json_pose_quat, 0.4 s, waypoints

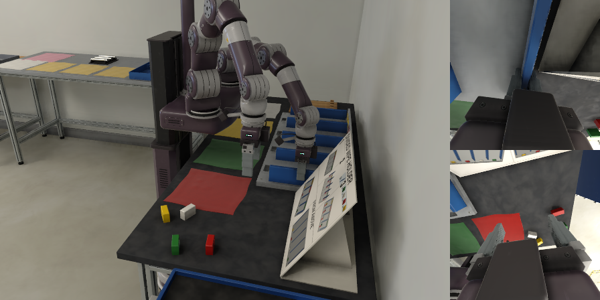R 292 -463 1061, 0 0 -100, 0 -100 0, 94. L 426 -202 899, 0 -1 -100, 0 -100 1, 18. Base. Camera 466 -1407 1567, -23 87 -44, 97 26 0
{"right": {"position": [0.292, -0.463, 1.061], "rotation": [0.001, -1.000, 0.000, 0.001], "gripper": 0.094}, "left": {"position": [0.426, -0.202, 0.899], "rotation": [0.003, 1.000, -0.001, 0.002], "gripper": 0.018}, "base": [0.000, 0.000, 0.000]}

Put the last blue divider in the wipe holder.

{"right": {"rotation": [0.000, -1.000, 0.000, 0.001]}, "left": {"position": [0.425, -0.203, 0.888], "rotation": [0.000, 1.000, 0.001, 0.008], "gripper": 0.000}, "base": [-0.001, 0.000, 0.000]}
